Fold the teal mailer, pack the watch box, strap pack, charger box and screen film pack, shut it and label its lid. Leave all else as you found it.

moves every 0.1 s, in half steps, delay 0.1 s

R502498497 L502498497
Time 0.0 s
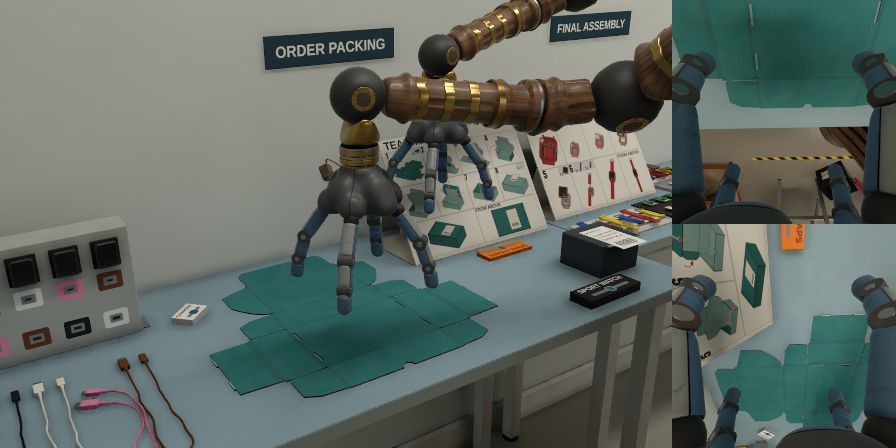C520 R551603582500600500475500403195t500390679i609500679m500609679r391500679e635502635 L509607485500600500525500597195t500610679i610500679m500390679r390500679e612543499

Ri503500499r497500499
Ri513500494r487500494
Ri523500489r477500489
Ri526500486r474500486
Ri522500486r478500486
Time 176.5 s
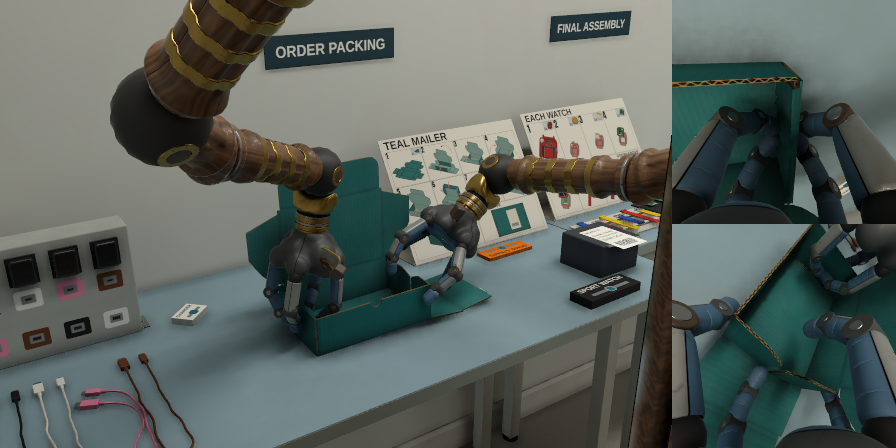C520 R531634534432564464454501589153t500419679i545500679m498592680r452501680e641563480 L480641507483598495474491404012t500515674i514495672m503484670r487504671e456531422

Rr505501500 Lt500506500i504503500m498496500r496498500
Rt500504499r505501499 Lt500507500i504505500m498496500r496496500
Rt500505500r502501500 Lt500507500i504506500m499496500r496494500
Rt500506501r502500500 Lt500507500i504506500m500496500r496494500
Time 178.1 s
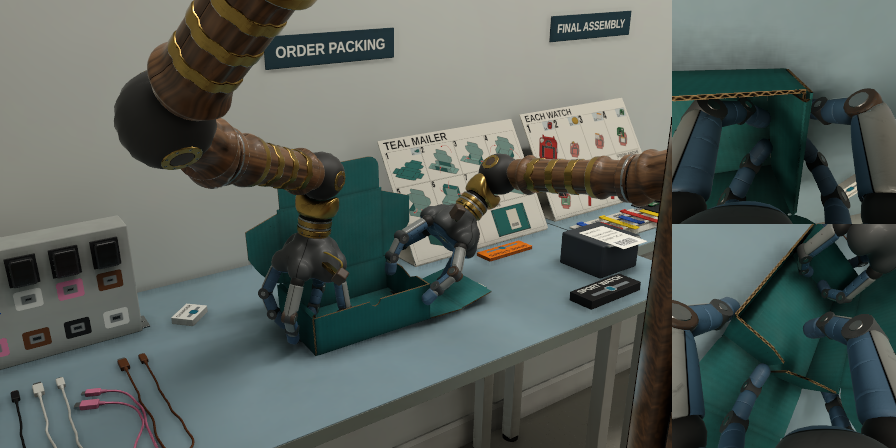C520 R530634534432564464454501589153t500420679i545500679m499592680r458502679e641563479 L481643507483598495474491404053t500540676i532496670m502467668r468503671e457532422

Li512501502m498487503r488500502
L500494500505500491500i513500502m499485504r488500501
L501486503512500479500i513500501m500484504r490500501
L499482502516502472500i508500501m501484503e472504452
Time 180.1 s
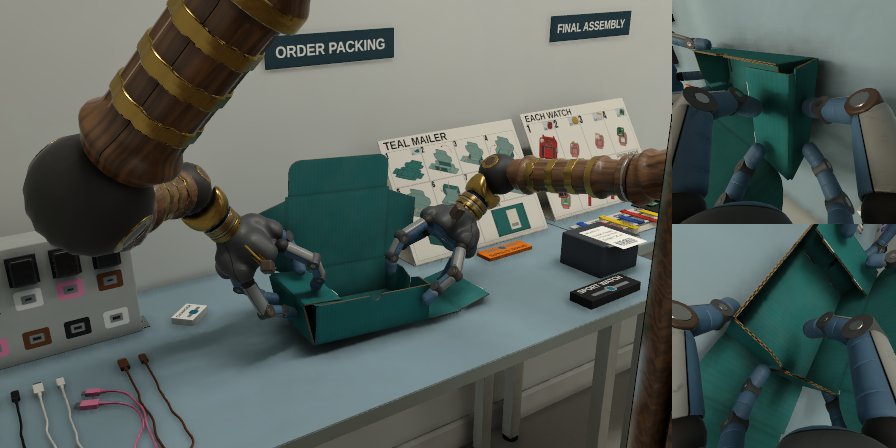C520 R531634534432564464454501589153t500420679i545500679m499592680r458501679e641563480 L479625507552578533486547413071t500543677i546498674m502453673r453502675e450542383

Lt500498500
Lt500497500
Lt500495501
L500500496499500502500t500505502i505502505m498495506r497498504
L498504492497500505500i499502505m498501506r503498504
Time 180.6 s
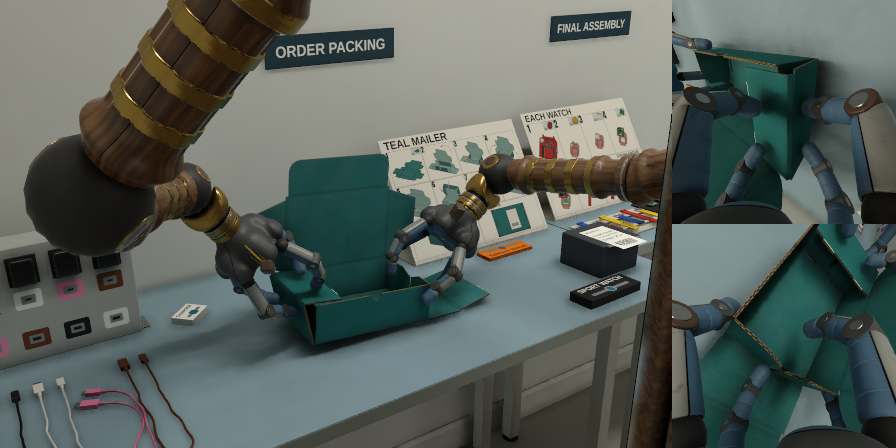C520 R531634534432564464454501589153t500420679i545500679m499592680r458501679e641563480 L479625507552579533486546413068t500540678i546498674m502453673r453502675e449541383

L496508491495500509500i496502504m499505504r506499503
L496510491493500512500t500502500i491501501m500510501r510500501
L497510494491500516500i489500500m500512500
L497506496490500517500i488500500m500511500r498500500
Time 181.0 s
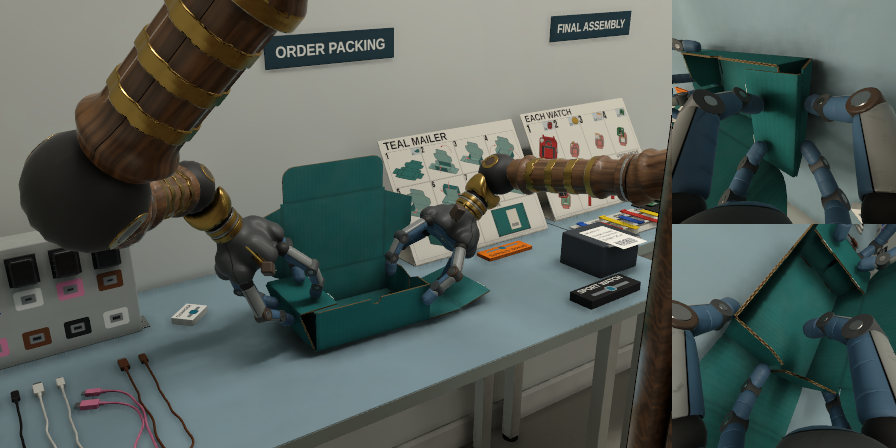C520 R530634534432564464454501589153t500420679i545500679m500592680r458501679e641563480 L477627506548583530483542411072t500547679i544500679m500455679r456500679e448540384

L499504497489498519500i488500500m500512500
L499502497488498521500i488500500m500512500e483476531
L501500498491500520500i488501500m500512500
L502502501493500517500i486501499m500513500
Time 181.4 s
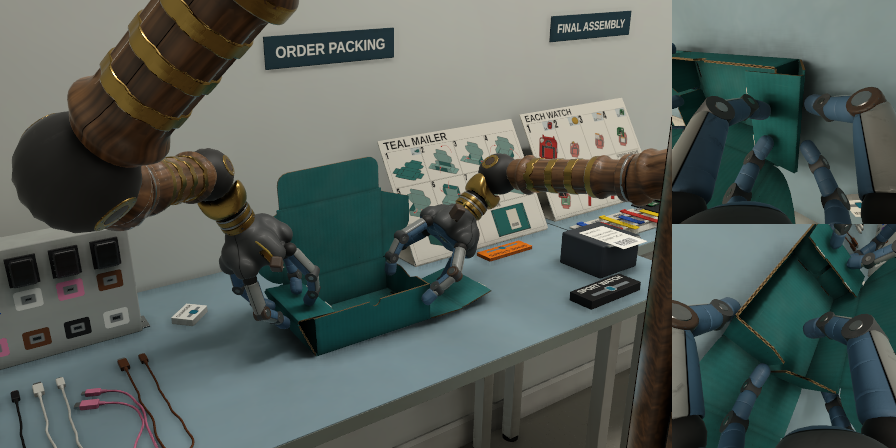C520 R530634534432564464454501589152t500421679i545500679m499593680r458501679e641563480 L477628505534591523478531408057t500547679i535499680m500470679r455500679e444535389

L502504501494500510500i484502498m500513500
L501506503i482501498m500512500
L500508500i483501497m500507499
L502508497i490501498m499506499
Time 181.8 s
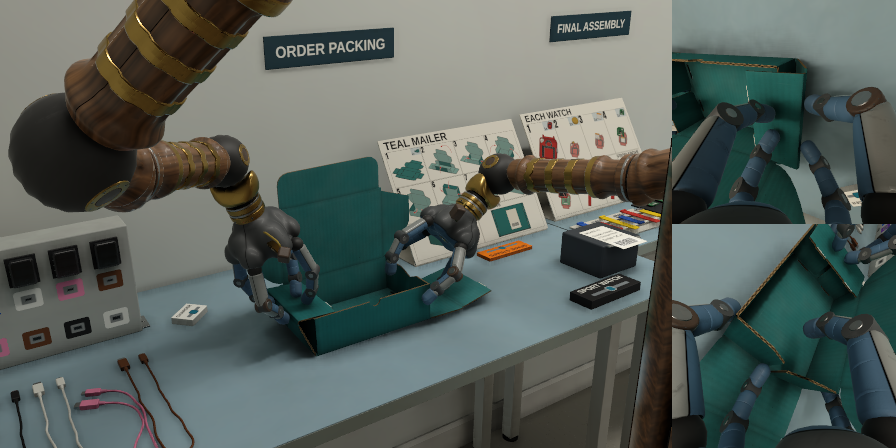C520 R531634534432564464454501589152t500421679i545500679m499593680r458501679e641563480 L477627505530593520477528407046t500547679i526499681m501481680r454500679e444534391

L502508497t500497499i492502496m499507497r505500499
L503506499502500501500t500494499i490502495m499510495r509500498
L503504499501500498500t500494498i491502495
L505502498501500498500i495501498m498510495r507499498
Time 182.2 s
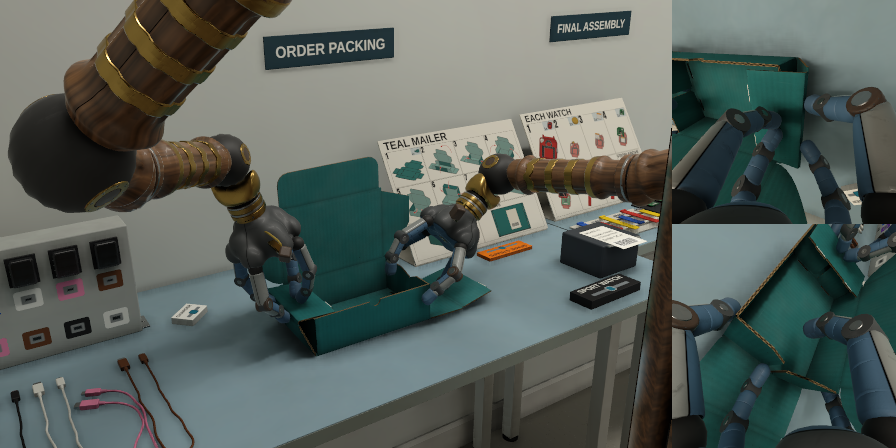C520 R531634534432564464454501589152t500421679i545500679m499593680r458501679e641563480 L477627506529593521477528407041t500546679i515499678m502485679r456501679e444534391

L505500498502500497500t500495499i496500498m498507497
L505500498503500495500i496500498r506498498
L505498498m500504498
L507498499502500497500t500497499m501505497r506499498
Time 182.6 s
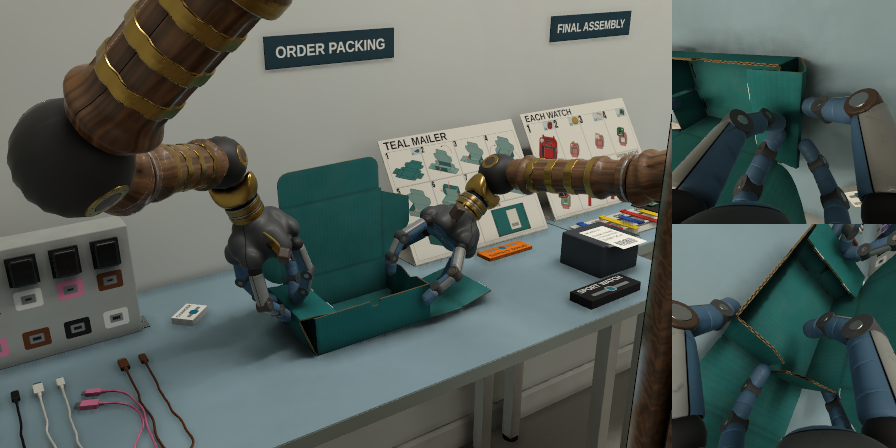C520 R530634534432564464454501589152t500421679i545500679m499593680r458501679e641563480 L477627506532592522477530407033t500542678i511501676m500490678r459501678e444535390

L506498501502500497500t500497499i496498498m501507497
Li495498498m501508496r505500498
L502500497501500498500t500497499i494498497m501508496r506500498
L502500497t500497499i493498497m501509495r507499498
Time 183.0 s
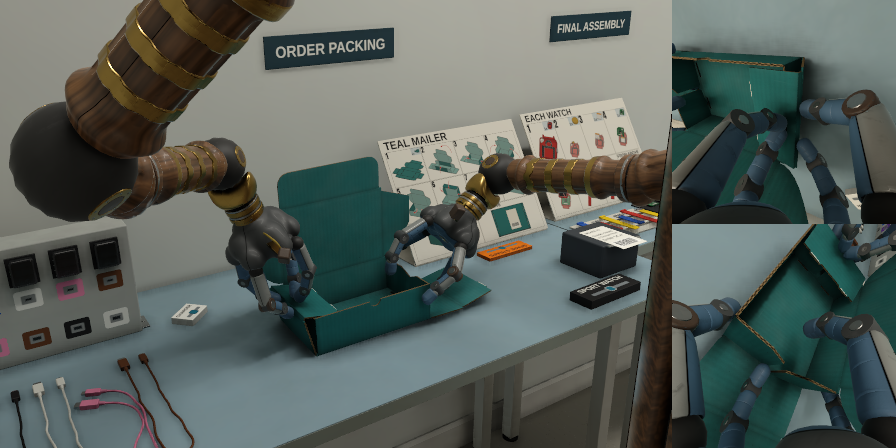C520 R531634534432564464454501589152t500421679i545500679m499593680r458501679e641563480 L478627506533591523478531408028t500539677i510502676m499491677r462501677e445535389

Lt500497499i492497496m501510495r508499498
Lt500497499i492497495m501511494r508499497
Lt500497499i491497495m502512493r509499497
Lt500490504i499497502m502498502r508498501
hold
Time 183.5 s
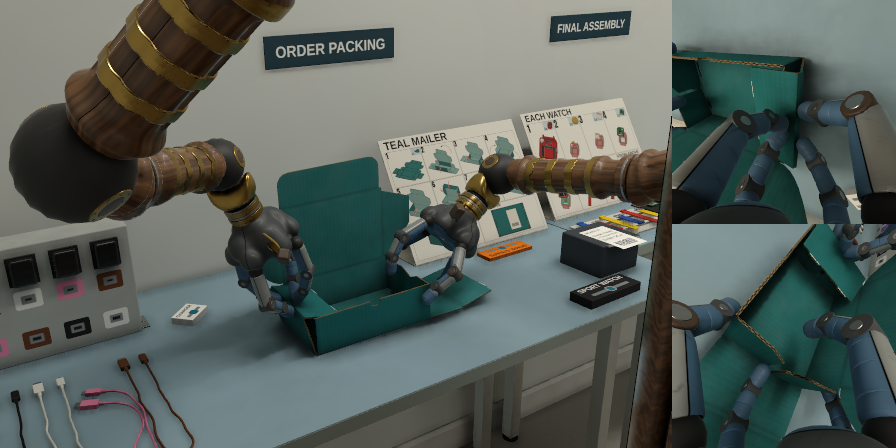C520 R531634534432564464454501589152t500421679i545500679m499593680r458501679e641563480 L478627506534591523478532408024t500536676i509503675m498493677r464502677e445535389

Lt500493503i500497502r507497501
Lt500496500i500499501r504499500
Li499500500
Li497500500r503499500
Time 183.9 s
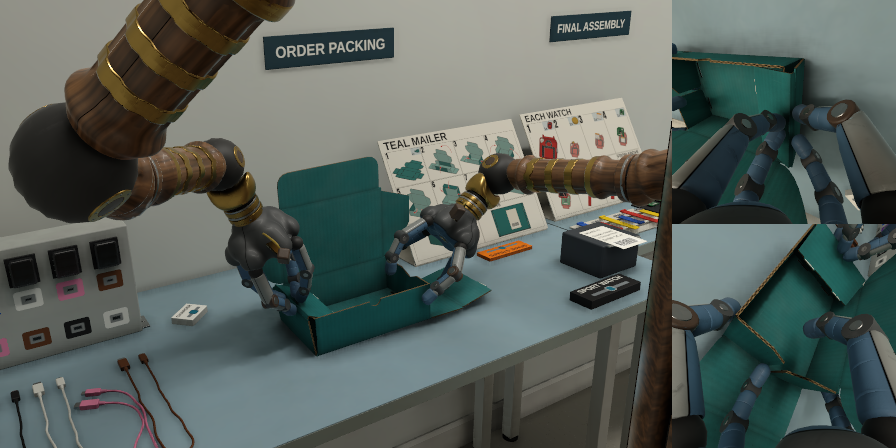C520 R531634534432564464454501589152t500421679i545500679m499593680r458501679e641563480 L478626506534591523478532408020t500528680i511500679m499488680r471499678e445535389

Li496501499r504499500
Li495501498r505499500
Li494501497r505498500
Li493501495r506498500
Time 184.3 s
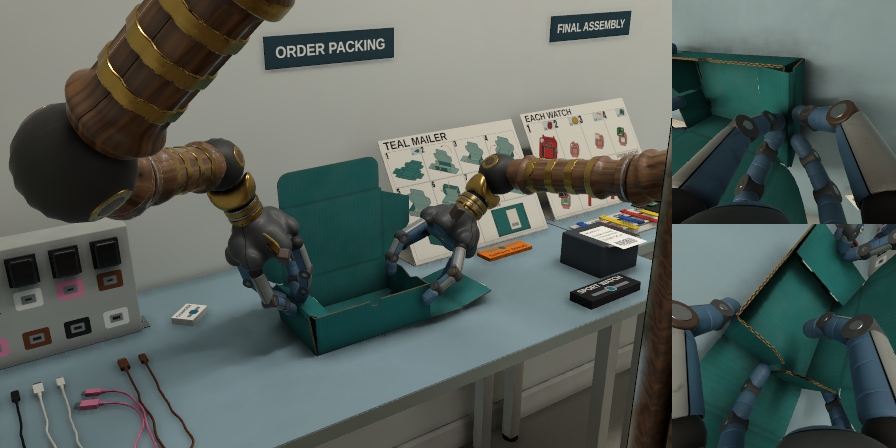C520 R531634534432564464454501589152t500421679i545500679m499593680r458501679e641563480 L478626506534591523478532408019t500527680i511500680m499488680r473499679e445535389

hold
Lt500499500i499501499
Li498501499
L503500499501500498500i497501498
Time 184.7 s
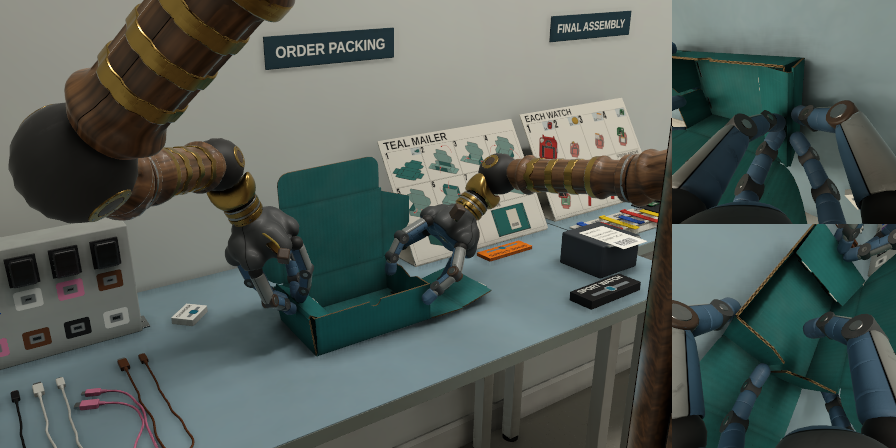C520 R531634534432564464454501589152t500421679i545500679m499593680r458501679e641563480 L478626506534591523478532408019t500526680i511500679m499488680r475499681e445535389

L503500499503500495500i495502498r505498499
L501500498505502491500i494502497
L501500498506502490500i492502496
L504500497506500490500
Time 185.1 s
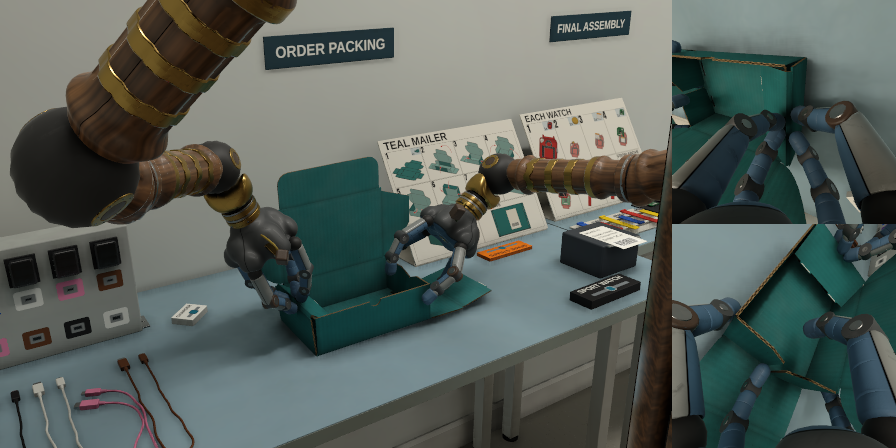C520 R531634534432564464454501589152t500421679i545500679m499593680r458501679e641563480 L478626506537589525479534408018t500526680i512500680m499488680r476499681e445536388

L504500497506500490500
L503500499506502490500
L503500499506502490500i499500500
L503500499505500491500
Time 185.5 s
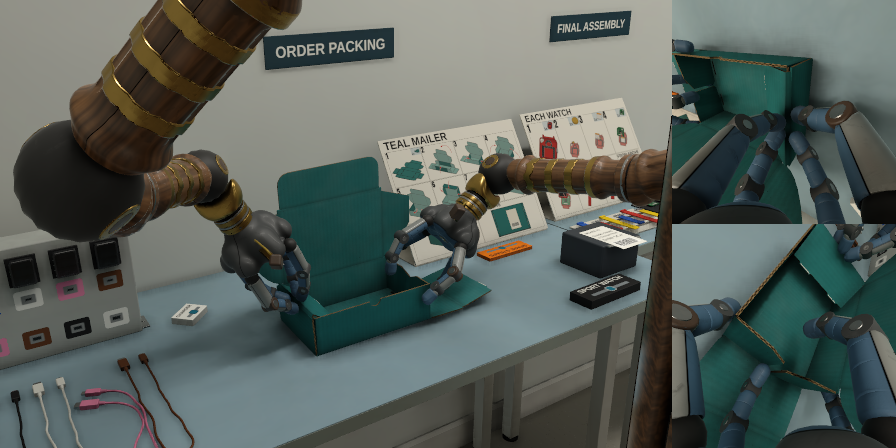C520 R531634534432564464454501589152t500421679i545500679m499593680r458501679e641563480 L479626506544585528482539410018t500526680i511500679m499488680r476499681e447539385

Li499500499
Lr505498499
hold
hold
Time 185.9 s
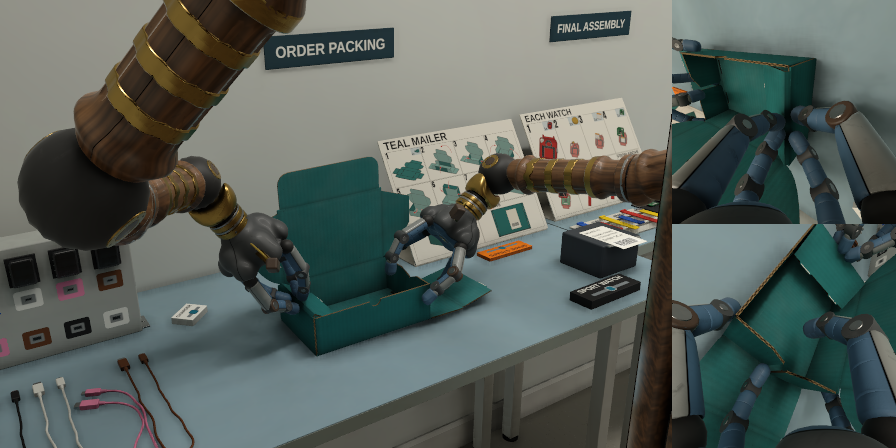C520 R531634534432564464454501589152t500421679i545500679m499593680r458501679e641563480 L479626506547583530484542411018t500526680i512500680m499488680r477499681e448540384

hold
L504506497e500496509
L504514497
L505520498500502500500i496501498
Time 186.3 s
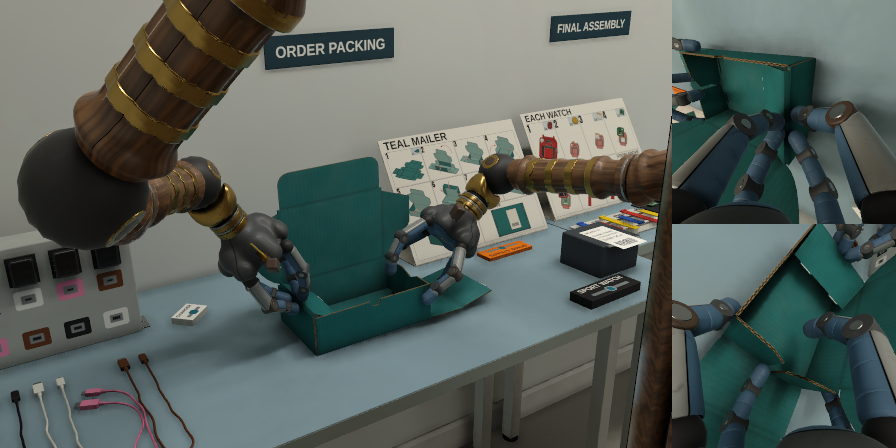C520 R531634534432564464454501589152t500421679i545500679m499593680r458501679e641563480 L479627506547583531484542411018t500526680i512500680m500488680r478499682e448540384

L507522499i493502497m499505497
L507524499i489504496m497509495
L509528500i487505495m496512493
L507526499i486508494m494515492
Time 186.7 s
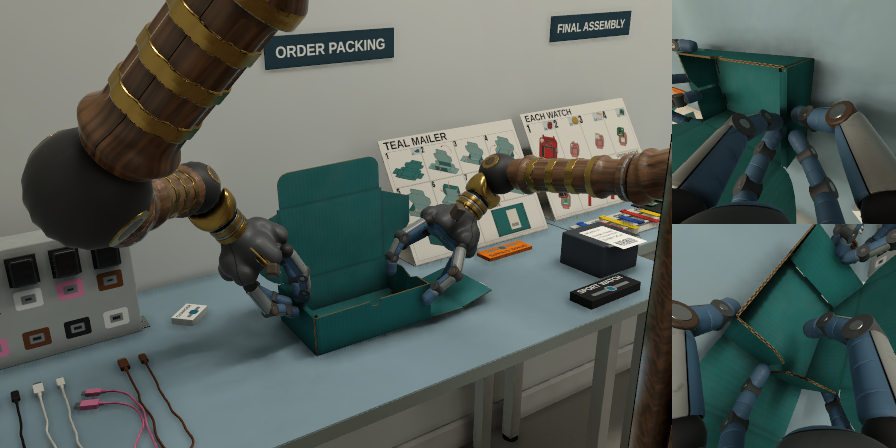C520 R531634534432564464454501589152t500421679i545500679m498593680r458501679e641563480 L479628506547582531484543411020t500526680i513498680m502486680r478500681e449540385

Li484510491m493517490
hold
hold
Rt500490499i495500500m500499501r499498499 Li496502497m499504499
